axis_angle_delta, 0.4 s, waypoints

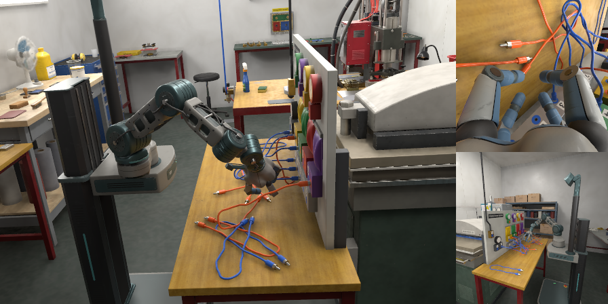R 532 -141 881, 17 63 -76, 82 34 46, 43, tips 0 -31 157, 31 0 157, 0 31 158, -32 0 158. Base. Camera 522 -1462 1522, -8 93 -36, 100 6 -7

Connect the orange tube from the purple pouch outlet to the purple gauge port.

position: -1.2 1.4 -0.9; rotation: -0.96 0.28 -0.02 14.9; gripper: 1.6; thumb: 0.0 0.7 -0.2; index: -1.0 0.0 -0.3; middle: 0.0 -1.2 -0.3; ring: 1.1 0.0 -0.3
